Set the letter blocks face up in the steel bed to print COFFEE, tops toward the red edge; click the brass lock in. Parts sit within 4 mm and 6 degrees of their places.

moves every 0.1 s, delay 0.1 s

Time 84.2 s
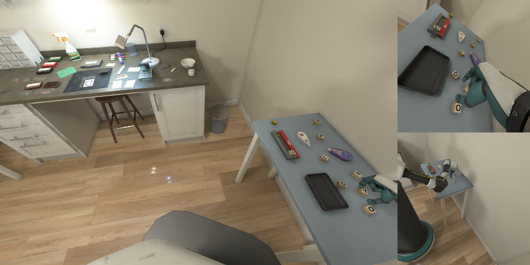C550 R659655300501600500503500600023t515520624i515573626m506543574r490540566l479539559e613600212 E518550

R515506480500485500500
R511511485500489500500
R505515491500493500500
R501515496
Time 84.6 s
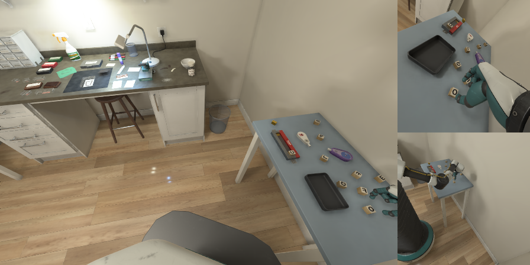C550 R666658292500600500482500598023t515520624i515573626m506543574r490540566l479539559e615597215 E518550

R498509499500499500500
R498502500
hold
hold
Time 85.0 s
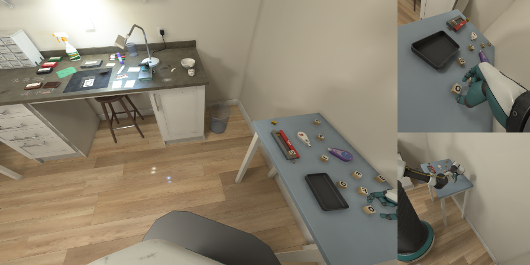C551 R667662291500600500479500598023t515520624i515573626m506543574r490540566l479539559e614599218 E518550

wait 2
R498503501500501500500
R498508501500502500500
R498510501
R499508501
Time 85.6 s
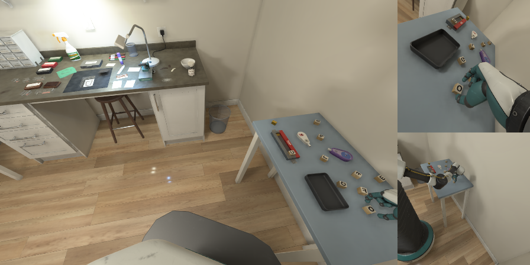C551 R667665291500600500481500598023t515520624i515573626m506543574r490540566l479539559e613600219 E518550

R499506500
R498504500
hold
hold
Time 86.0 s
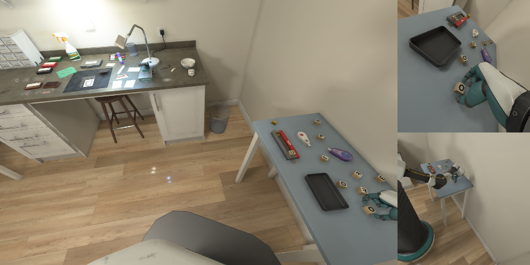C551 R667668291500600500481500598023t515520624i515573626m506543574r490540566l479539559e612602221 E518550

hold
hold
hold
R498497499
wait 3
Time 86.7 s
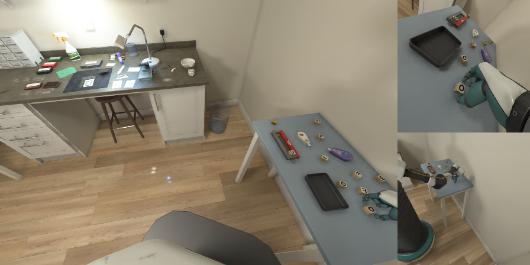C551 R667667291500600500481500598023t515520624i515573626m506543574r490540566l479539559e612602220 E518550

Rt500505500i500494500
hold
Rt500505500i500494500
Rt500504500i500494500
Rt500504500
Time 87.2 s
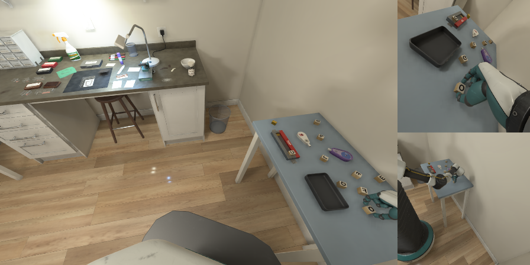C551 R667667291500600500481500598016t515525624i515568626m506543574r490540566l479539559e612602220 E518550

Rt500501499i500497499
Rt501506499i501493498m500500499r500500499l500500499
Rt501512497i502488496m500500497r500500497l501500497
Rt501515496i502487496
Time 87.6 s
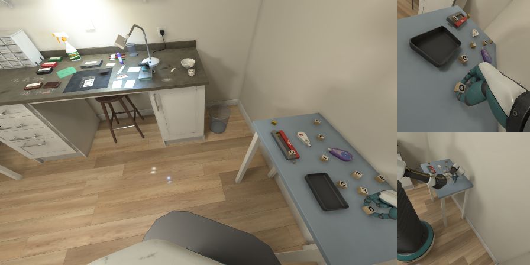C551 R667667291500600500481500598012t515527624i515565625m506543574r490540566l478539559e612602220 E518550

Rt501514496m500500497r500500497l501501497
R498493499i501487496m500500497r500500497l501501497
R498484500m500500497r500500497
R497474503500502499500m500500497r500500497l500500498
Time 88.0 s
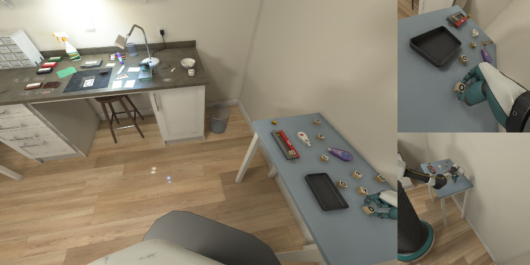C551 R667667291500600500481500598011t515528624i516564625m506543570r490540562l479540555e612601220 E518550

R492468508500506500500
R487472514501510500500m500500497r500501497l500500498
R482480521502513500500
R479490525502515500500m500500497l500501498
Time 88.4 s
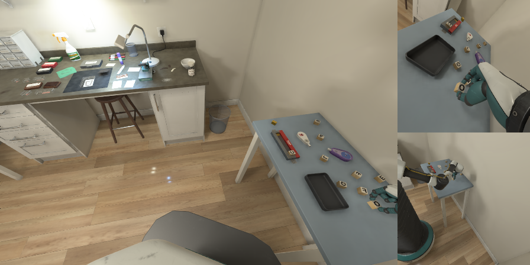C550 R664657294500600501489500599011t515528624i515564625m506544567r490540559l479540553e614597213 E518550

R478496527501517501500m500500497r499501498
R477499528501518500500
R476499529502519500500
R476498530502519499500m500502499r500502499l500501500
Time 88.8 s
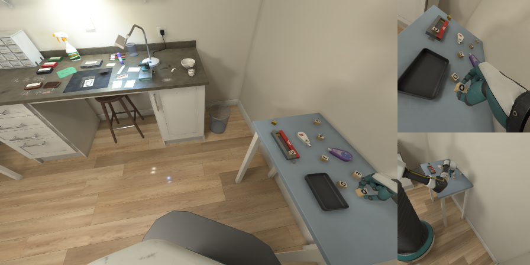C550 R656655305500600502511498599011t515528624i515564625m506544563r490542556l478541551e610604213 E518550

R477498529502519499500
R477498530502519499500
R476499530502519499500
R477499529501519499500
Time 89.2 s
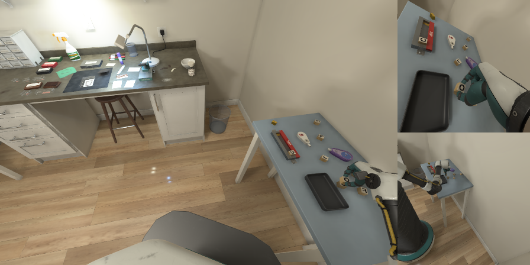C551 R647654317502600505537495593012t515528624i515564625m506545562r490543556l478542551e599617222 E518550

R477499529501519499500
R477498529501519498500
R477498529501519498500
R477498529501519498500
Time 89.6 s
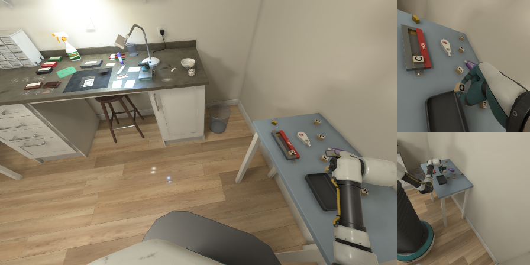C551 R638655329504600506561493579012t515528624i515564625m506545562r490543556l478542551e584626238 E518550

R477498529501518498500
R476498529501518498500
R476498529501519498500
R476498529501519498500
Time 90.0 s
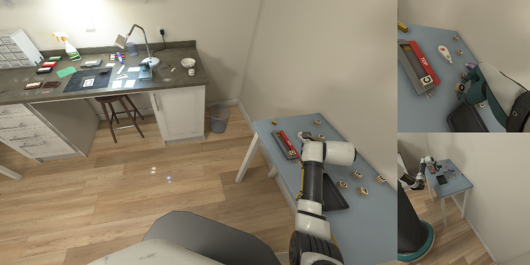C551 R629655341507600506579490561012t515528624i515564625m506545562r490543556l478542551e568628254 E518550

R477498529501519498500
R477499529501519498500
R477499529500519498500
R478502527500517498500
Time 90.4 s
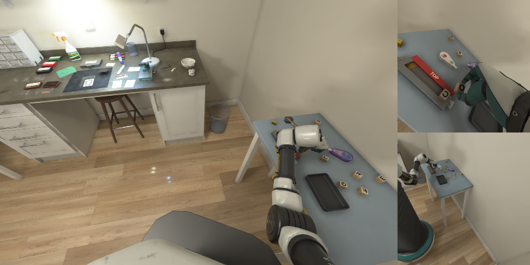C551 R620655353511599505592488537012t515528624i515564625m506545562r490543556l478542551e558622269 E518550

R481504522501514498500
R487509513501509499500
R494512506
R499511501500501500500
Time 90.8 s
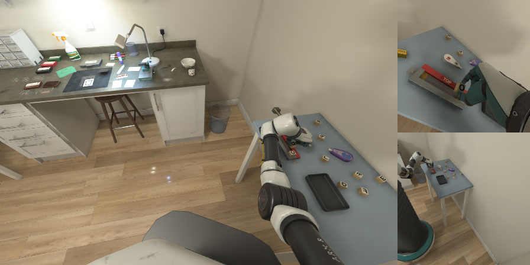C551 R613657361514599503597486518012t515528624i515564625m506545562r490543556l478542551e553613280 E518550

hold
R499500499
hold
hold
hold
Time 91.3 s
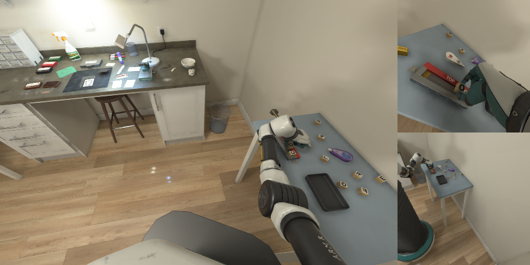C551 R613660362514599502597486517012t515528624i515564625m506545562r490543556l478542551e553612281 E518550

R499501497499500500500
R499505495
R499506495
R499504497
R498501498
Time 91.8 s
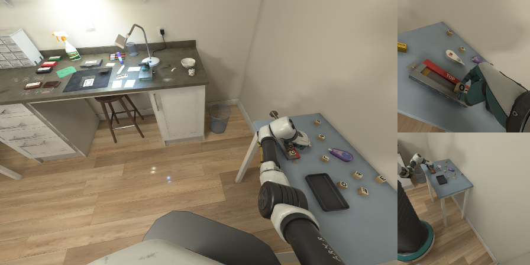C551 R613663361514599501597486518012t515528624i515564625m506545562r490543556l478542551e553613280 E518550

R496500498499500501500
R497499499499500503500
R499500500499500506500
R501502500499500508500
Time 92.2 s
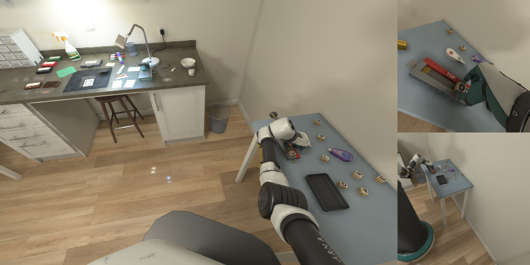C551 R612663360512599501598488518011t515529624i515565625m506545562r490543556l478542551e553613280 E518550

R502503500498500509500
R502502499499500507500
R501500499499500504500
R500500497
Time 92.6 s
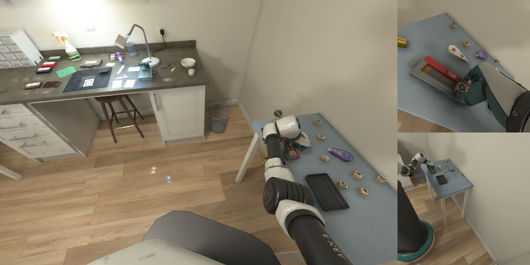C551 R613665361502600499598499518011t515529624i515564625m506546562r490543556l478542551e556610282 E518550

R499498496
R499498496
Rt500513497i503486496
hold
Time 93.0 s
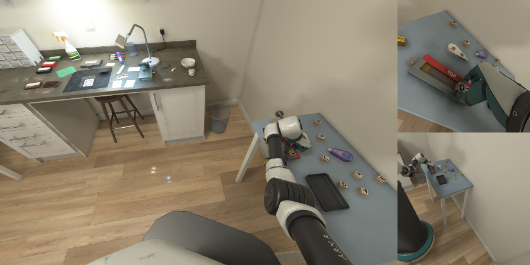C551 R613665360500600498598500518011t515529624i515564625m506546562r490543556l478542551e557611282 E518550

hold
Rt500506498i500493498
R499498499t500500499i499500500
R499497498t500498500i499502500
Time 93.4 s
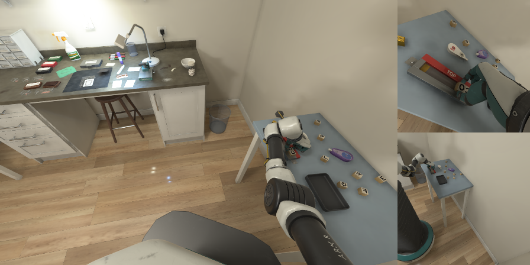C551 R613665359500600498598500518012t515529624i516565625m506546562r490543556l478542551e557611282 E518550

R499495498t500496500i500504500
R499487498t500494501i500506500m500500502r500499502l500499501
R502478497500499500500t500494500i500506500m500498507r500496503l500500503
R511473490501494500500m500498507r500499505l500499503
